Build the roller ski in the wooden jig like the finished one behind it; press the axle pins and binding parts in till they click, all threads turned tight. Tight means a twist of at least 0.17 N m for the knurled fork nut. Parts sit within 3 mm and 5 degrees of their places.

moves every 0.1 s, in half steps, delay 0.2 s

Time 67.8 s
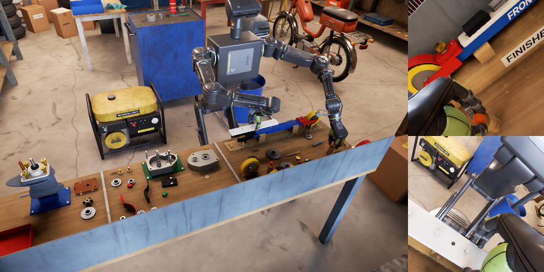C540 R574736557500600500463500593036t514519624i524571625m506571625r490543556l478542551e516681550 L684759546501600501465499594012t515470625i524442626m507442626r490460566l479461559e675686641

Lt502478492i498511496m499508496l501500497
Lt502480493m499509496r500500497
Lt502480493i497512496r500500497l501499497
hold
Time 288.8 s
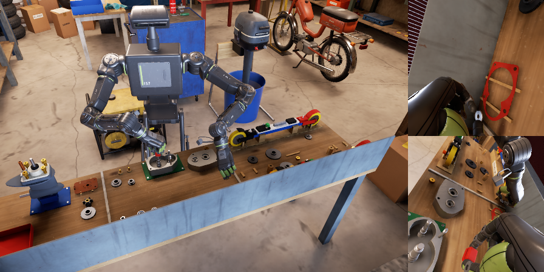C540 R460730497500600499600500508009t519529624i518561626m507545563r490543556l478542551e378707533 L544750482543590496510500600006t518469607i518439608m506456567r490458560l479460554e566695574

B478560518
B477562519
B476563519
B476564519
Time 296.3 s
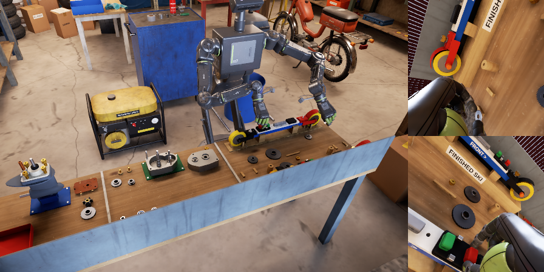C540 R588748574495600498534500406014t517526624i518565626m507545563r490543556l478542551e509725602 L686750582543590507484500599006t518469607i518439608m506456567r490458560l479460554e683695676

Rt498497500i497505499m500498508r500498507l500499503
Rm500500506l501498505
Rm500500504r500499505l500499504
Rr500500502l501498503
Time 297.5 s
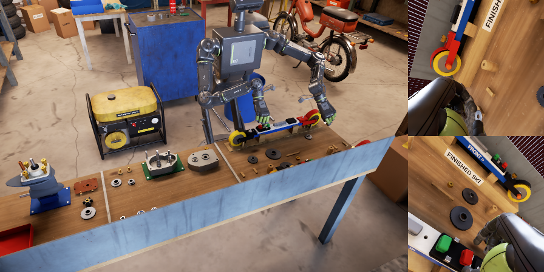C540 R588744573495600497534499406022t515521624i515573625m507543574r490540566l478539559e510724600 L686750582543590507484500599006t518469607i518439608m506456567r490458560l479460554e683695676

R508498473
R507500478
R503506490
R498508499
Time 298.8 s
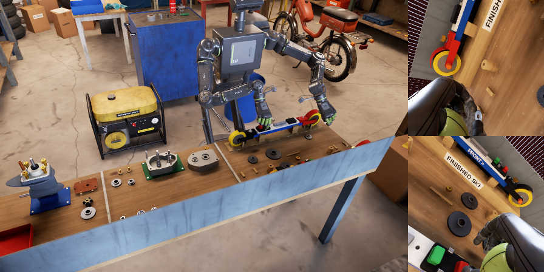C540 R589744570497600498541500409022t515521624i515573625m507543574r490540566l479539559e508723600 L686750582543590507484500599006t518469607i518439608m506456567r490458560l479460554e683695676

R492508514502490497500
R496512505501496498500
R499514502
R499512502
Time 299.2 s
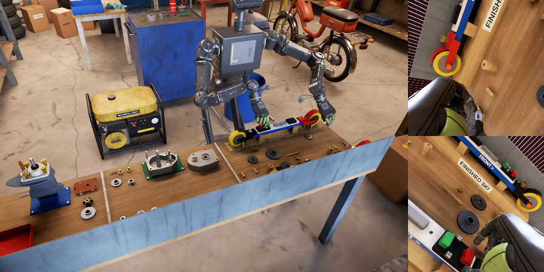C540 R588746574500600499548499412022t515521624i515573625m507543574r490540566l479539559e504725602 L686750582543590507484500599006t518469607i518439608m506456567r490458560l479460554e683695676

R496506502
R496504502
hold
hold
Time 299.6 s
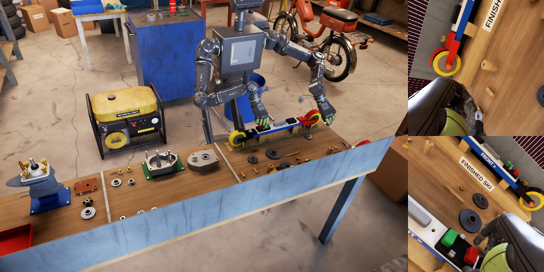C540 R588748574500600499548499412022t515521624i515573625m507543574r490540566l479539559e503726602 L686750582543590507484500599006t518469607i518439608m506456567r490458560l479460554e683695676

Rt500505500i500496500
hold
hold
Rt500504500i500496500
Rt500503500
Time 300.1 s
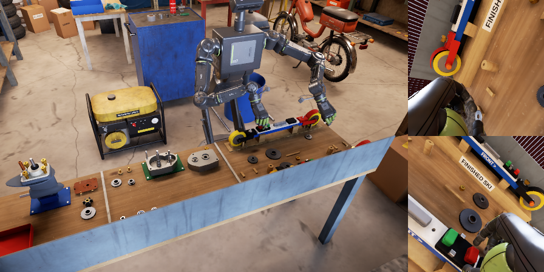C540 R588748574500600499548499412017t515525624i515570625m507543574r490540566l479539559e503726602 L686750582543590507484500599006t518469607i518439608m506456567r490458560l479460554e683695676

Rt500504500i500497500
Rt500504500i500497500
Rt500504500i500497500
Rt500504500i500497500
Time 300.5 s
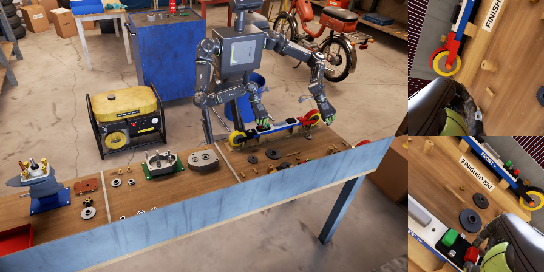C540 R588748574500600499548499412012t515528624i515567625m507543574r490540566l479539559e503726602 L686750582543590507484500599006t518469607i518439608m506456567r490458560l479460554e683695676

Rt499500500i500499500
Rt500504499i500496499m500500499r500500499l500500499
Rt500507498i501492498m500500497r500500497l501500497
Rt501508498
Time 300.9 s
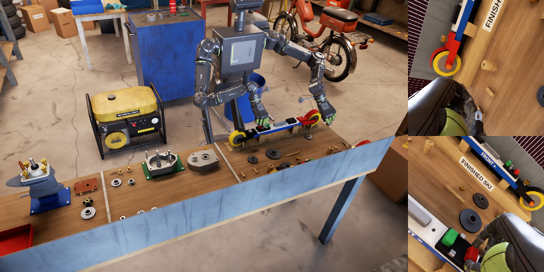C540 R588748574500600499548499412009t515530625i515566625m507543574r490540566l478539559e503726602 L686750582543590507484500599006t518469607i518439608m506456567r490458560l479460554e683695676

Rt501508498i501492498m500500497r500500497
Rt501508498m500500497r500500497l501500498
Rm500500497l500500498
Rm500500497r500500497l500500498
Rm500500497r500500497l500500498
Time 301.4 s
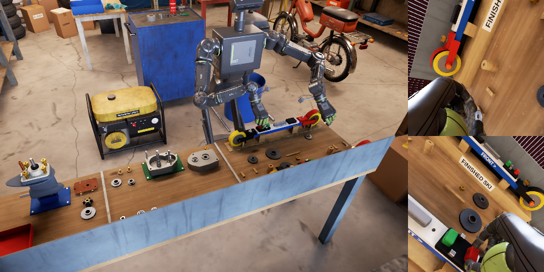C540 R588748574500600499548499412008t515531624i515565625m507543570r490540562l479539556e503726602 L686750582543590507484500599006t518469607i518439608m506456567r490458560l479460554e683695676

hold
R497498500500502500500m500500497r500501497l500501498
R497498500500510500500
R497498500500518500500
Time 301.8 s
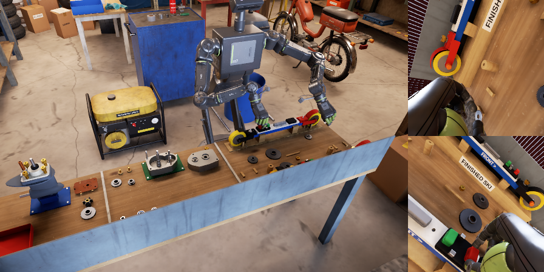C540 R588748574500600499548500412008t515531624i515565625m507543566r491540558l479540553e503726602 L686750582543590507484500599006t518469607i518439608m506456567r490458560l479460554e683695676

R499498502500522500500m500501498r499501499l500501499
R499498502500520500500e517500501
R497498500500512500500
R497498500m500501499r500502499l500501499
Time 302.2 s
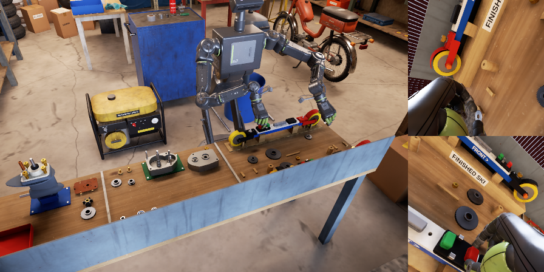C540 R588748574500600500535500406008t515531624i515565625m507544564r490541557l478541552e507727603 L686750582543590507484500599006t518469607i518439608m506456567r490458560l479460554e683695676

hold
hold
Rt500504499i501496499r500499500
Rt500499500i500499500m500499500l500499501
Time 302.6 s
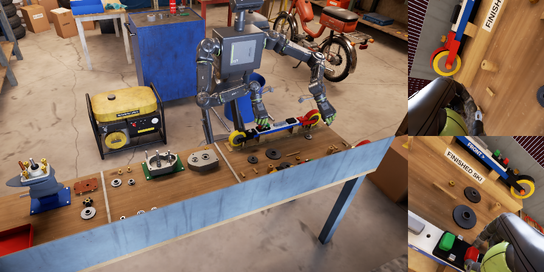C540 R588748574500600500533500406009t516531624i515565625m507545563r490543556l478542551e507727603 L686750582543590507484500599006t518469607i518439608m506456567r490458560l479460554e683695676

Rt500498500i500502500
Rt500496500i500504500
R499496502t500491500i500508500m500500503r500499502l500500501
R499494502m500499506r500499504l501499504
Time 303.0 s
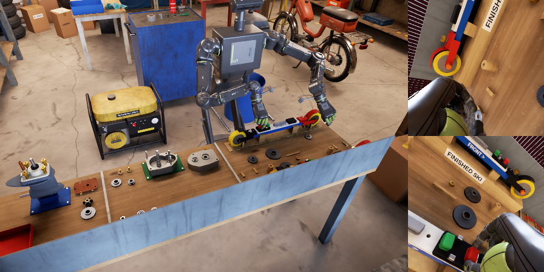C540 R588748574500600500533500406012t515529624i515567625m507544563r490542556l478541552e507727603 L686750582543590507484500599006t518469607i518439608m506456567r490458560l479460554e683695676

R499486502i500504500m499500507l501499503
R497478500m499500506r500499506l501499506
R497476500m499500506
R498480499m500500504r500500504l500499504
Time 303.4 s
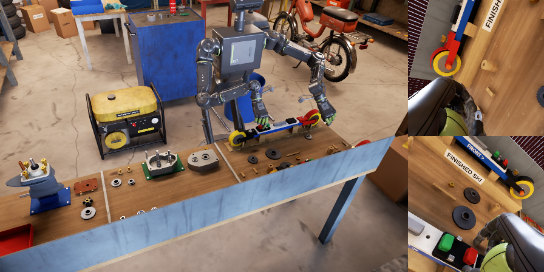C540 R588746574500600500533500406022t515521624i515573625m506544570r490541561l478540555e508726602 L686750582543590507484500599006t518469607i518439608m506456567r490458560l479460554e683695676

R503488487r500500502
R506496472m500500501r500500502
R506500469
R507500475
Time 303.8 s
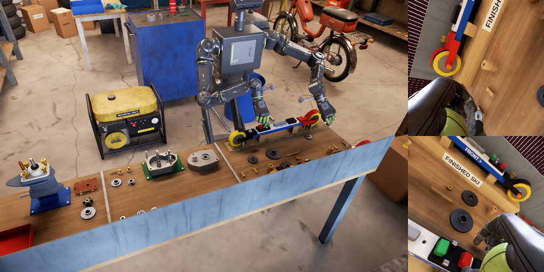C540 R589743571500600500533500406023t515520624i515573625m506544574r490540565l478539559e509724601 L686750582543590507484500599006t518469607i518439608m506456567r490458560l479460554e683695676

R503504487l501500500
R500506497
hold
hold
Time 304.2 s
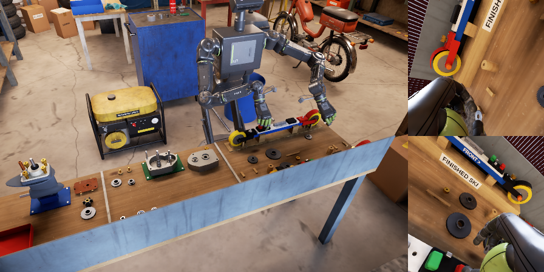C540 R590744567500600500533500406023t515520624i515573625m506543574r490540566l479539559e510724600 L686750582543590507484500599006t518469607i518439608m506456567r490458560l479460554e683695676

hold
R497502500
R497508500
R498512503
R496518502
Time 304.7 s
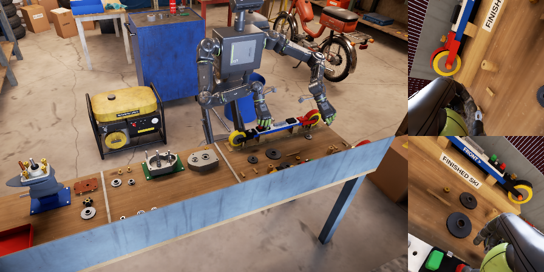C540 R590745567500600500533500406023t515520624i515573625m506543574r490540566l479539559e510724601 L686750582543590507484500599006t518469607i518439608m506456567r490458560l479460554e683695676

R496522502
R497528500t500501500
R497532500
R494534501
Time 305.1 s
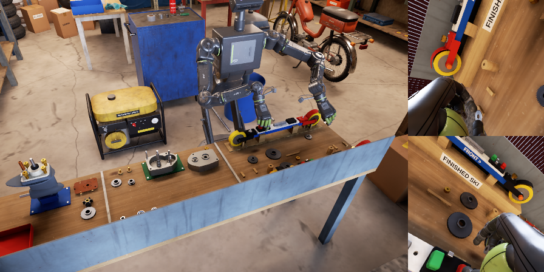C540 R590745567501600500533500406023t515520624i515573625m506543574r490540566l479539559e510724601 L686749582543590507484500599006t518469607i518439608m506456567r490458560l479460554e683695675

R493536502t501502501
hold
R494538501t502502502
hold
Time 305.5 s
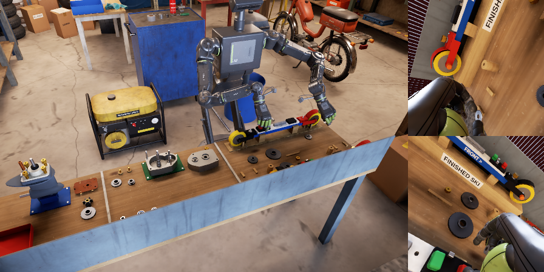C540 R590746567501600501533500406023t514520623i515573625m506543574r490540566l479539559e510724601 L686749582543590507484500599006t518469607i518439608m506456567r490458560l479460554e683695675

hold
hold
Rt503502501
R493530502 L487496507500496500500
R494516501t504502501 L465492526500490500500
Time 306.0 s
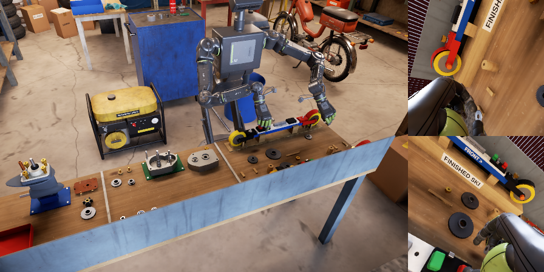C540 R591745567501600501533501406023t513520624i515573625m506543574r490540566l479539559e511724601 L686749582543590507484500599006t518469607i518439608m506456567r490458560l479460554e683695675

R497502500498500499500t504502501 L443490542500484500500
R499492502 L429486556501482498500
R498480503497494498500 L422484566501482498500
R494468505497486498500t500500499 L420486567500482500500t499498499i501504498m500500501
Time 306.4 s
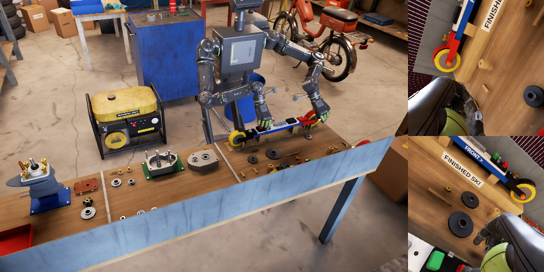C540 R590745567500600502533502406021t517522625i515573625m506543574r490540566l479539559e511724601 L675748590542590511474500597006t518469607i518439608m506456567r490458560l479460554e683697677

R481468508498470499500t498499499 L432498559502484501500
R470474510498450499500t498498499 L451514541503488500500t499497498i501505497m500500499r500500499
R459478511498438499500 L470520522503492500500m500500498l500499499e493510490
R448482515498434499500t499499500 L485510509i501505498r500499498
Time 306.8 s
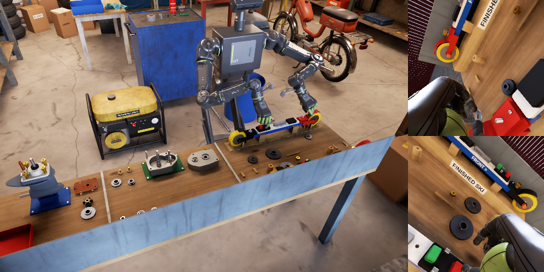C540 R587739568501600501554501416021t516522625i515573625m506543574r490540566l479539559e504722599 L661748602540590515464501593006t517469607i518439608m506456568r490458560l479460554e682700677

R445484518500434500500 Lt500499499i501504499r500500499
R448486518500432500500 Lm500500501r500500501l500501501
R455486516500432497500
R463488512501434498500 Lm500500502
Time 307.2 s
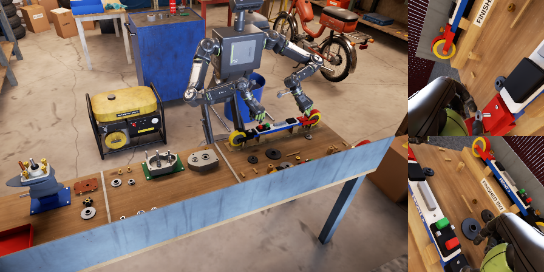C540 R576736572500600500588500452022t515521624i515573625m506543574r490540566l479539559e487717598 L660749603540590516462500593006t517469607i518439609m506456566r490458559l478459553e682700676

R475492509500450500500
R489496504500474500500
hold
R499498502 L499498502
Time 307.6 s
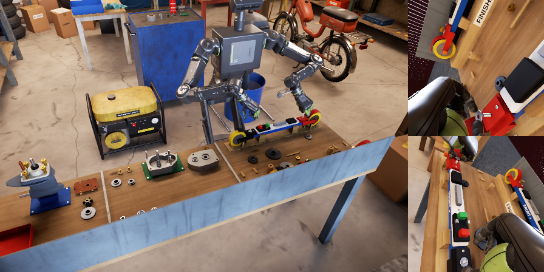C540 R571735573500600500599500486022t515521624i515573625m506543574r490540566l479539559e481713598 L660749603540590516462500593006t517469607i518439609m506456568r490458560l478460554e682700676

hold
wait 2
L500500503
hold
hold
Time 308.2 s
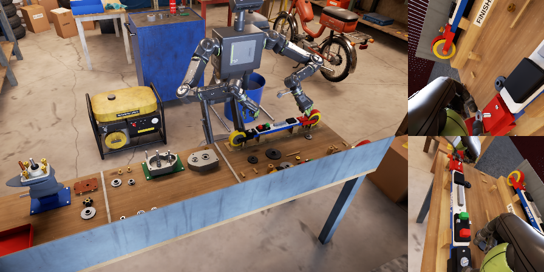C540 R571735573500600500599500486022t515521624i515573625m506543574r490540566l479539559e481713598 L660749603540590516462500593006t517469607i518439609m506456568r490458560l478460554e682700676

hold
Rt504502500i500504500m500500501
Rt529516497i500519499m500500514r500499505l500500502
Rt549537485i503547490m498529546r498509535l500500514
Rt548556468i507556480m497582545r493551554l492521540
Rt521564456i509546477m499603517r492595533l482563538
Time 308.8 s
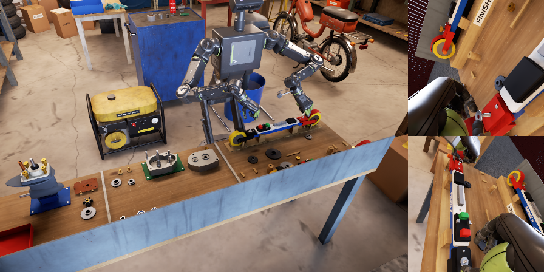C540 R571735573500600500599500486020t531528624i515584625m506542582r490539569l479539560e481713598 L660749603540590516462500593006t517469607i518439609m506456568r490458560l478460554e682700677

Rt493552461i509525482m501580488r494596498l481577515
Rt485531476i506512489m501535481r498560477l485562490
Rt489512491i503504497m500507494r500521484l495523489
Rt496499504i502495506m500476513r501496504l498506495
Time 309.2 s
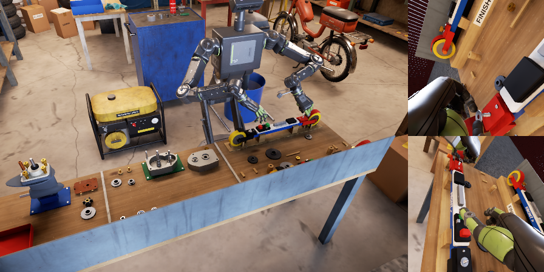C540 R571735573500600500599500486029t564597579i525638602m504644611r482633608l461603600e481713598 L660749603540590516462500593006t517469607i518439609m506456568r490458560l478460554e682700677

Rt494489514i502483515m500420512r503452522l503479512
Rt487481518i503479516m501396473r506405502l513438505
Rt479479517i501477514m501421446r507405455l519422474
Rt481486507m501467448r506443438l514443456
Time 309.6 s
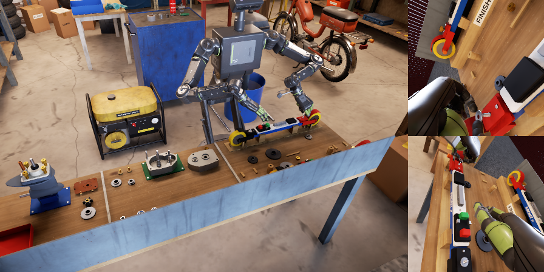C540 R571735573500600500599500486001t554597584i528631610m504596626r484616617l460606598e481713598 L660749603540590516462500593006t517469607i518439609m506456568r490458560l478460554e682700677

Rt489493502r502486455l507480457
Rt495498499i500495502m500499493l503500481
Rt500498501m500501494r500500497l501501493
Rt500498501i500498501r500500499 L499500502
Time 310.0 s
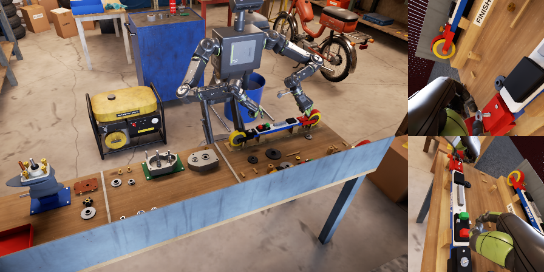C540 R571735573500600500599500486000t533580594i529612620m505539569r490538560l477536559e481713598 L660749603540590516462500593006t517469607i518439609m506456568r490458560l478460554e682700677

Rt500498500 L497502500500502497500
Rt500499499 L497506500501502496500
L497508500
L499508502
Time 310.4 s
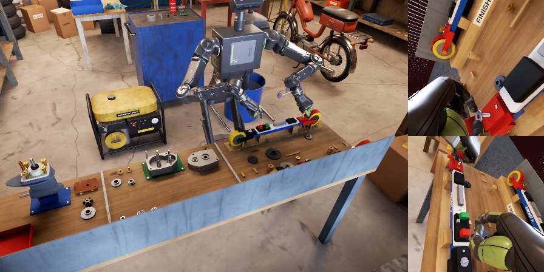C540 R571735573500600500599500486000t533578595i529610621m505540564r490538559l478537555e481713598 L660750603541590516463500593006t517469607i518439609m506456568r490458560l478460554e681701676

L499508502
L499510502
Rt499500501 L499510502
L499508502
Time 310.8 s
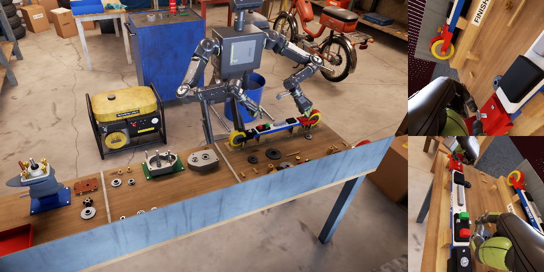C540 R571735573500600500599500486000t533578594i529610621m505540564r490538559l478537555e481713598 L660752603542589516463500593006t517469607i518439609m506456568r490458560l478460554e681702676

L499508502
L499506502
hold
hold
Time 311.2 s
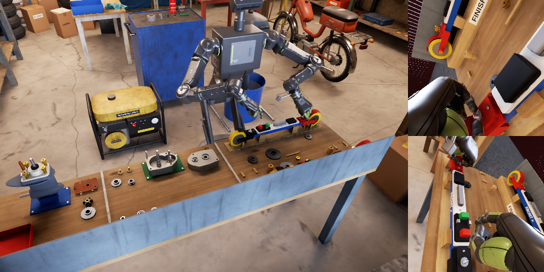C540 R571735573500600500599500486000t532578595i529610621m505540564r490538559l478537555e481713598 L660754603542589517463500593006t517469607i518439609m506456568r490458560l478460554e681703676

hold
L500498503i500502499
Lt500501500i500501500
Lt500502500i500498500
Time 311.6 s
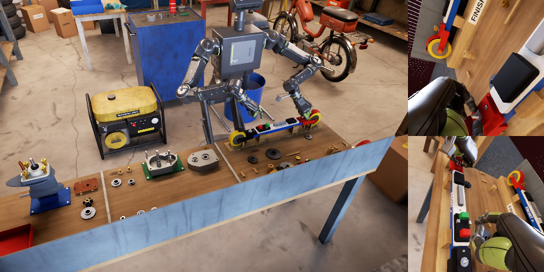C540 R571735573500600500599500486000t532578595i529610621m505540564r490538559l478537555e481713598 L660755603542589516463500593006t517469607i518440609m506456568r490458560l478460554e681703676

L498494503t500505501i500495500
L493484500t500506501i499491500m500500502r500501502l500500501
L486470495t500504500m500500504r500500502l501501502
L480454493t500502499i499496499m500501505r500500502l501501504
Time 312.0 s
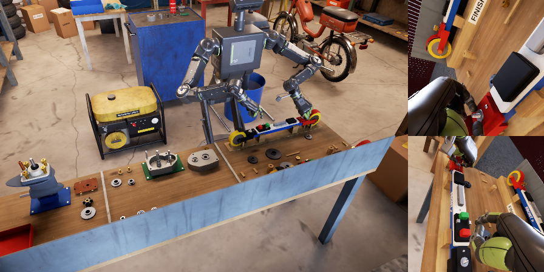C540 R571735573500600500599500486000t532578595i529610621m505540564r490538559l478537555e481713598 L660754603542589517463500593010t517472607i518437609m506456568r490458560l478460554e681702676

L479444494r500500502
L481444495m500500503l500500502
L484452498r500500502l500500502
L493470500r500500502
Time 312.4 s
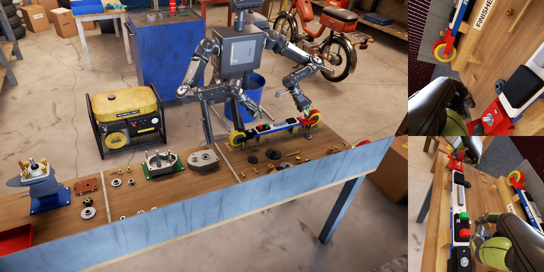C540 R571735573500600500599500486000t532578595i529610621m505540564r490538559l478537555e481713598 L656744602542589516463500593016t517475606i517431608m506457573r490459563l479461558e680700672

L499488502
hold
Lr500501501
hold
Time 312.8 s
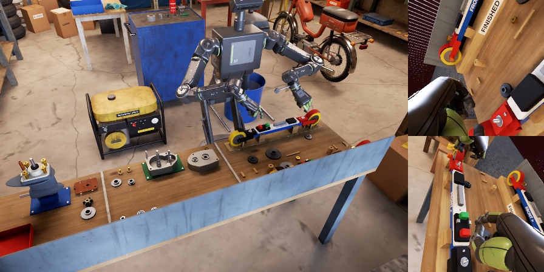C540 R571735573500600500599500486000t532578595i529610621m505540564r490538559l478537555e481713598 L655739601542589516463500593016t517475606i517431608m506456574r490459565l479461560e680699670

hold
Lt500500501i500499502
L499498502t500506509i498492511
Lt500519517i497478517
Lt499531516i498471514
Lt500530508i500476506
Lt498520500i501485499
